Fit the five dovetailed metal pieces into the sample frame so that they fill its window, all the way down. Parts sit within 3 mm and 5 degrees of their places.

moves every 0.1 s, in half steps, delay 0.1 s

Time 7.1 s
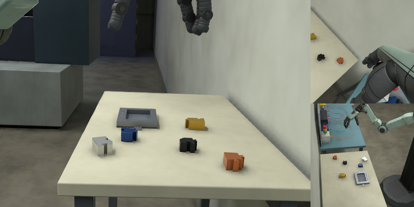C515 R501501389500600500596500529115t519487648i527625649m505626650r484626645e419504403

hold
R500506500
R500520500e500518500
R500534500e500536500
R500542500e500544500
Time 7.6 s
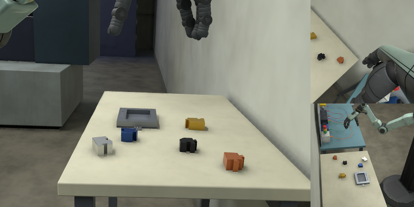C515 R501506389500600500596500529115t519487648i527625649m505626650r484626645e418508404

R500540500e500540500
R500530500e503534499
R500514500
hold
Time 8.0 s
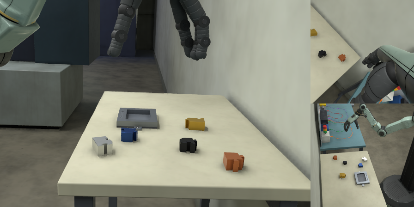C515 R501512389500600500596500529115t519487648i527625649m505626650r484626645e419515403

hold
hold
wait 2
Rr500499500
Ri501500500m501500500r500479501
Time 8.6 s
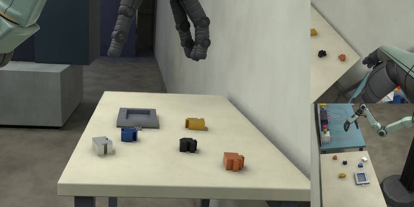C515 R501512389500600500596500529115t519487648i527625649m505626650r484626645e419515403

Ri503500500m502500500r500444487
Rm503500500r502426452
Rr503447440
Rr503478452
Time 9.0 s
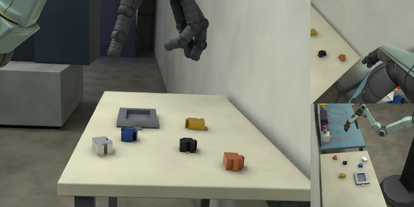C515 R501512389500600500596500529115t519487647i530625649m508626650r486550604e419515403

Rr501497480
Rr500499492
R501502503t500501500i500496501m500499500r500500495
R513514511500502500500t500505501i500493501m500495500
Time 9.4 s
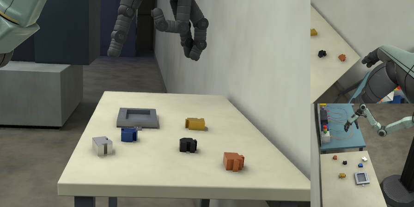C515 R501512389500600500596500529115t519487648i530624649m508626650r486548581e419515404

R527528521500504500500t500508501i500490501m500492500
R542544532500504500500t500510501i501490500m500490500
R553556540501506498500t500510500i501490499m500489500
R562566549499508497500t500511500i500490500m500489500
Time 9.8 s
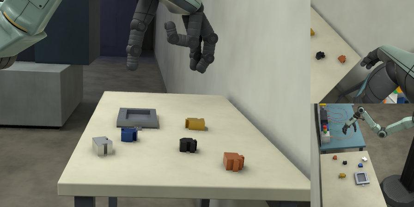C515 R510521396500600501597500526096t520498649i531611650m508615650r487548580e420517409

R569574553499510497500t500511500i500490500m500489500
R573576554499510497500t500511500i500489500m500489500
R573578554499510496500t500511500i500496500m500489500
R575576555499510496500t500504500i500496500m500495500
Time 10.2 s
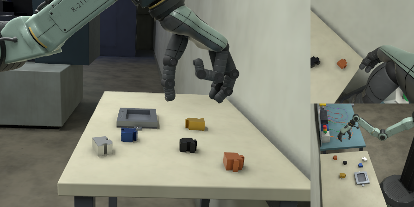C515 R526538407500600500598500518069t520511649i531599650m508601650r487548580e422517418

R573576554499508496500t500503500i500497500m500496500
R569572553499508496500i500498500m500499500
R564572550499510496500t500499500
R558564543499508496500t500502500i500499500m500499500
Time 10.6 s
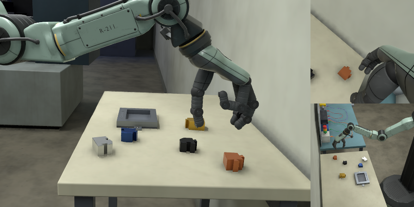C515 R541554419500600500599500512064t520514649i531597650m508597650r487548580e428512425

R551558537499506496500t500509499i500495499m500495499r500501499
R539550529499506496500t500502500i500499500m500499500r500501500
R525542520499504496500t500505500i500498500m500497500
R513526511499504496500t500497500i500502500m500502500r500500501
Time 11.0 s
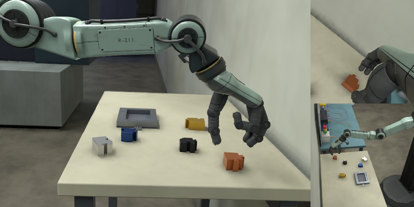C515 R550566425501600500600499508058t520518649i531595650m508595650r487549579e434504429

R506510502m500501500
R500502500501500498500i500502500
hold
hold
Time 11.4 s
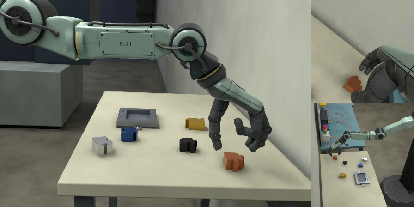C515 R550567426503600500600497507061t520516648i531596650m508596650r487549580e434504429

R501510498
R503528499
R503534499
R502532501
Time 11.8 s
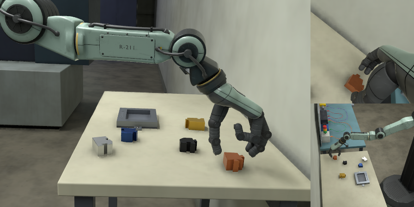C515 R551572426502600500600497507061t520516648i531596650m508596650r487549580e435502429

R500522500
hold
hold
hold
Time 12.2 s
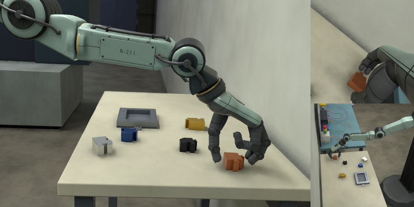C515 R551575426503600500600497507061t520516648i531596650m508596650r487549580e436501429

Rt500501500
Rt500504500i500496500m500496500
Rt500508500i500493500m500493500
Rt500510500i500490500m500490500
Rt500511500i500489500m500489500
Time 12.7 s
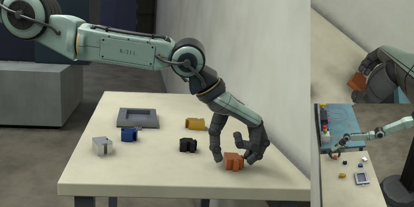C515 R551575426503600500600497507048t520523648i531590650m508589650r487549580e436501429

Rt500510500i500489500m500489500
Rt500509500i500502500m500489500
Rt500503499i499497499m500499499r500500499
Rt501513497i499492498m500497498r500500497
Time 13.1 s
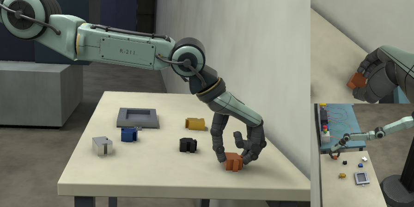C515 R551575426503600500600497507037t520528649i531587650m508580650r487549580e436501429

Rt502522494i498485497m499492496r500500496
Rt502524493i498485497m499490496
R500498500t502526493i498483496m499489496r500500497
R500494500m500489496r500500497
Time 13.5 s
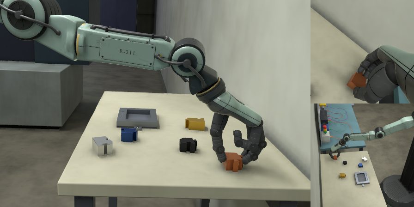C515 R551575426503600500600497507035t519529648i530586650m508580649r487549576e436501429

R500478500500504500500r500500497
R499454502500508500500r500500497
R493446515500514500500t503526493r500501497
R479456533500520500500
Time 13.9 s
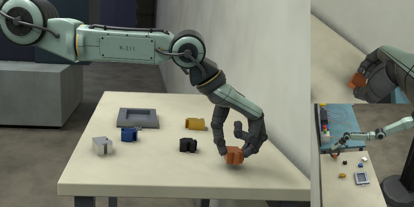C515 R550568427503600500600497501035t519529648i531585650m508580649r487549572e433506431

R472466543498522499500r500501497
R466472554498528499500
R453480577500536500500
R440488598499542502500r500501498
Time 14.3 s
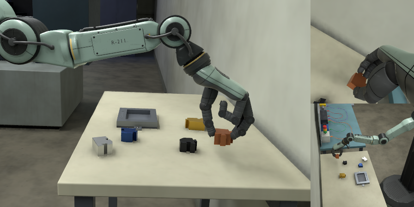C515 R542562439504600500598496479035t519529648i531585650m508580649r487550569e424519440

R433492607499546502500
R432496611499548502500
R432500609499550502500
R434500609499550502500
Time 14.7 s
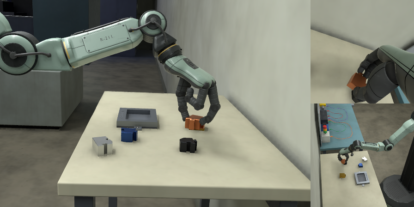C515 R527562462503600499584496446035t519529648i531585650m508580649r487551567e416525456

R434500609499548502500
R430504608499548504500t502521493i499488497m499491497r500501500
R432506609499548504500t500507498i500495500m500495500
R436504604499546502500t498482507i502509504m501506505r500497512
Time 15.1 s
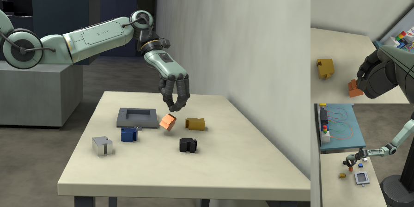C515 R513562486503600498559497419000t522555641i529569646m507568645r487552567e414522472

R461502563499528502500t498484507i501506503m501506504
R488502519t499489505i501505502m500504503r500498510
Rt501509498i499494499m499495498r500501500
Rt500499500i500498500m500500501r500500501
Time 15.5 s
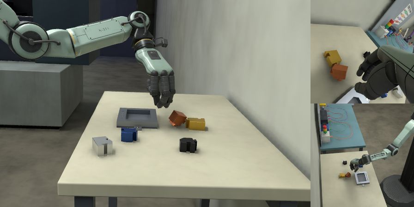C515 R508562494502600497548496412012t520542648i530574649m508572649r487549579e414519478

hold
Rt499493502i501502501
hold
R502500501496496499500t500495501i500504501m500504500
